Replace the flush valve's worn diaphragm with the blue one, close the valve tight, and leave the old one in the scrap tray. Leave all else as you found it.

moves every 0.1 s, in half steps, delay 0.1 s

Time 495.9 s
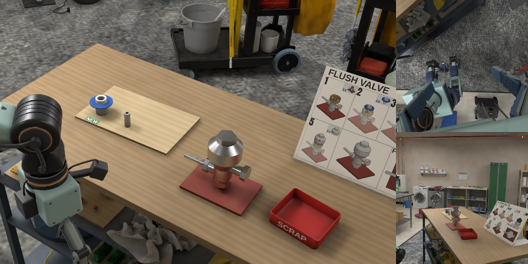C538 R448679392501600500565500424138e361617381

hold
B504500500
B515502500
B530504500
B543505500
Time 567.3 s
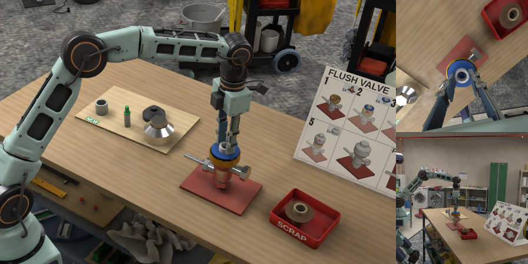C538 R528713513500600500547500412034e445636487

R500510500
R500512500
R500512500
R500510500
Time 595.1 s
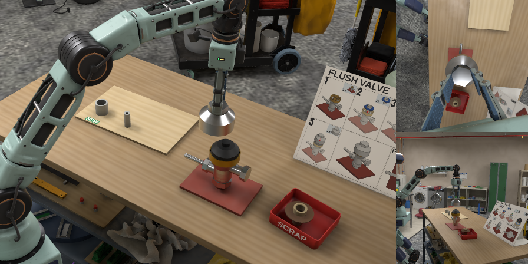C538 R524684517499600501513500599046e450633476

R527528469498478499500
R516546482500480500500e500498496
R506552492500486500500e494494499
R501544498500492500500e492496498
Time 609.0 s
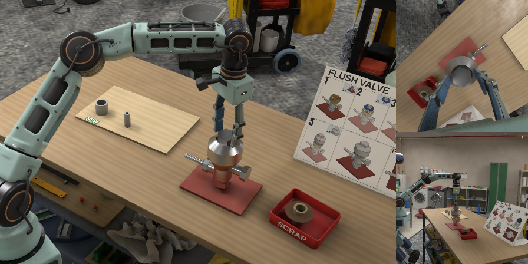C538 R528704513500600500432500574064e442643499

R500498500500400500500
R500500500500402500500
R500500500500402500500e502492488
R501500498500402500500
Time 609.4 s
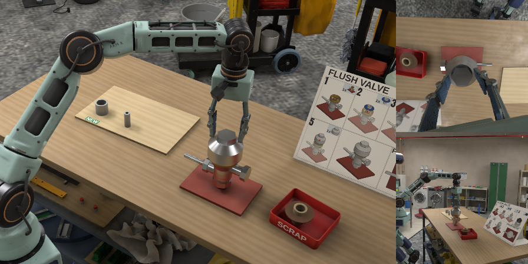C538 R528704513500600500400500507064e442640495

R500500500500400500500
R500500500500402500500
R500500500500402500500
R500500500500402500500
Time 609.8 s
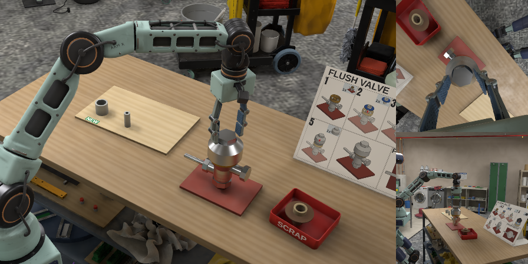C538 R528704513500600500423500436064e443637491

R500500500500400500500
R500500500500402500500
R500500500500402500500e504494488
R500500500499402502500
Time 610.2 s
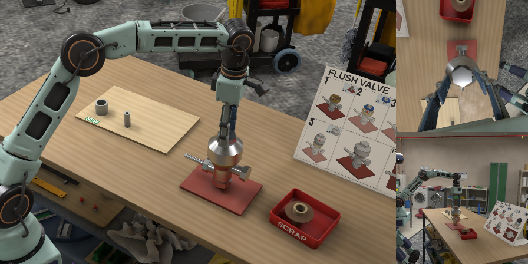C538 R528704513500600500489500401064e444635488

R500500500499402502500
R500500500500402500500
R500500500500400500500
R498502499500400500500
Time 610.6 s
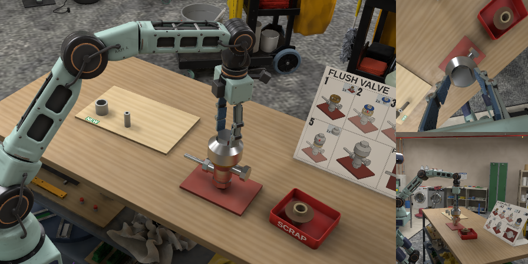C538 R528704513500600500567500426064e446634484

R500500500502402501500
R500500500502400501500
R500500500500404500500e505498491
R500500500500434500500
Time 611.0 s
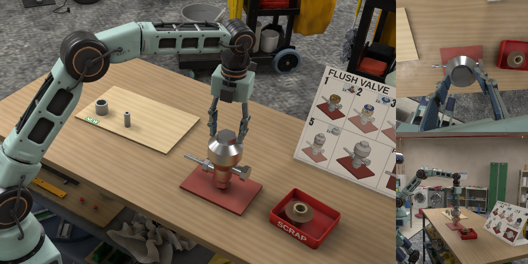C538 R528704513500600500599500483064e447633480

R499500502500476500500
hold
R500500500
R500500500500500500470
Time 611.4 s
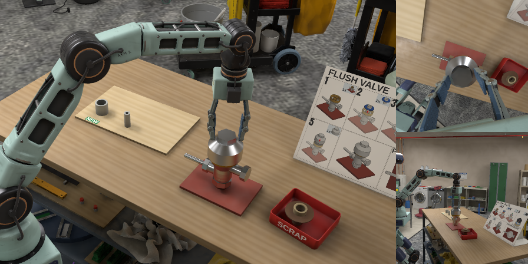C538 R528704513500600500600500503064e447633480

hold
hold
hold
hold
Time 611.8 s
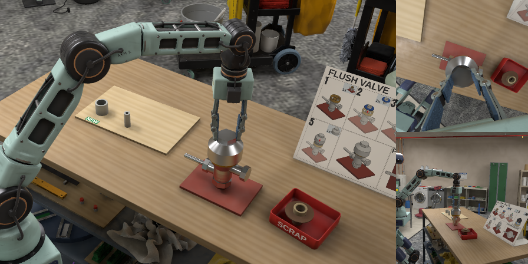C538 R528704513500600500600500503046e447633480

hold
R500500500500504500500
R500500500500534500500
R500500500500574500500
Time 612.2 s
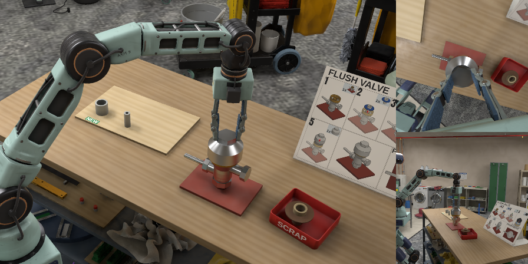C538 R528704513500600500600500493046e447633481

R500500500500594500500
R500500500500600500500
R500500500500600500500
R500500500498600499500
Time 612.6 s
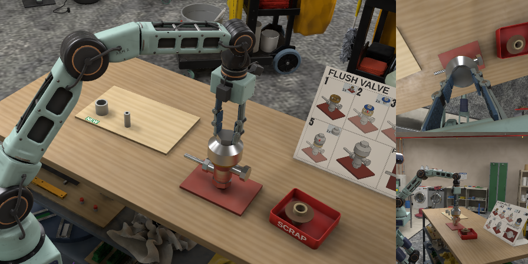C538 R528704513500600500568500427046e446634483

R500500500498598499500
R500500500498600499500e492508523
R500498500498598499500
R500498500498598499500
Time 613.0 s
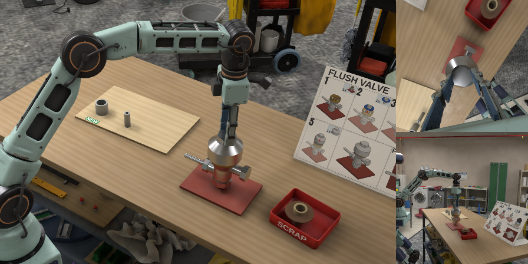C538 R528704513500600501489501401046e444635487

R500498500498598499500
R500498500498598499500
R500498500498600499500
R500498500498598499500e496514525
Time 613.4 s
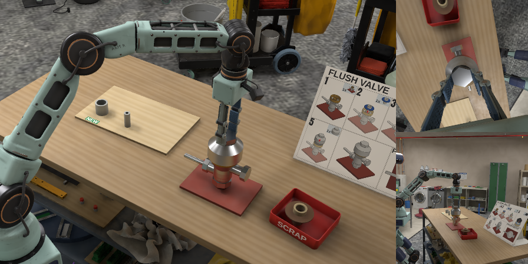C538 R528704513500600501430501429046e443637491

R499498502498598499500
R499498502498600499500
R499498502498600499500
R502498501500600500500
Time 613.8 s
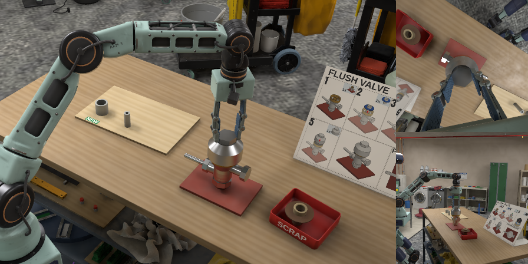C538 R528705513500600500400500497046e442639495

R502498501500598500500
R502496501500598500500e500518522
R501496503500600500500
R501496503500596500500
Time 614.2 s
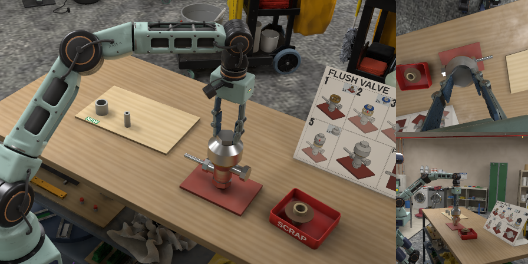C538 R528705513500600500432500573046e441643500

R502496501500566500500
hold
hold
R500500500500500500500
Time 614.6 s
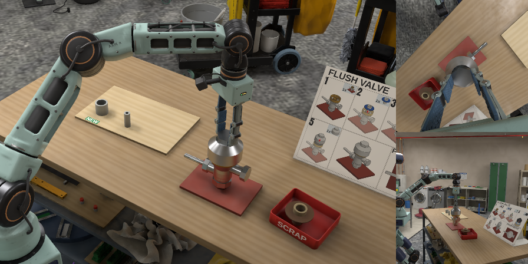C538 R528705513500600500448500585046e441644501

hold
hold
hold
R500500500500500500518
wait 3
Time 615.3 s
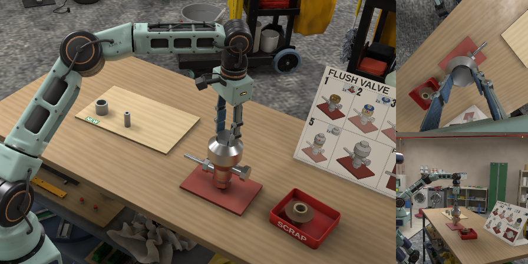C538 R528705513500600500448500585063e441644501

R500500500500498500500
R500500500500472500500
R502498501500432500500
R502496501500408500500
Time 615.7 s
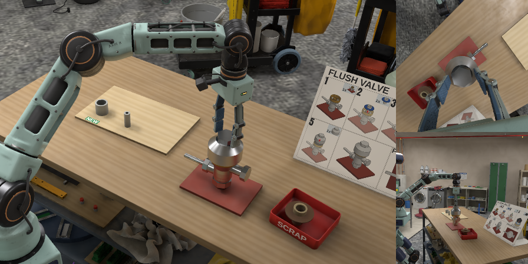C538 R528705513500600500434500575064e442643499

R500498500500404500500
R500500500500402500500
R500500500500402500500e502492488
R500500500500400500500
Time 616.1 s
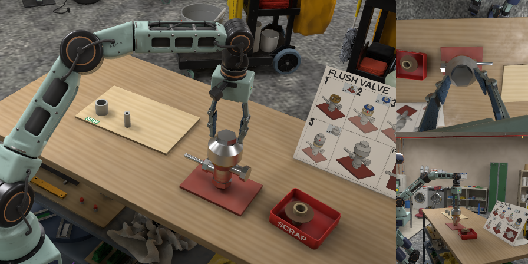C538 R528704513500600500401500511064e442640496

R500500500500402500500
R500500500500402500500
R500500500499402502500
R500500500500400500500
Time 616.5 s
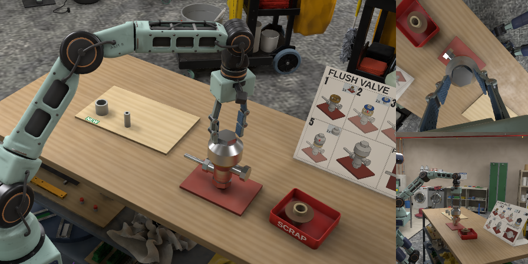C538 R528704513500600500421500439064e443638492

R501500498500402500500
R498500499500402500500
R500500500500402500500
R500500500500402500500e506494489
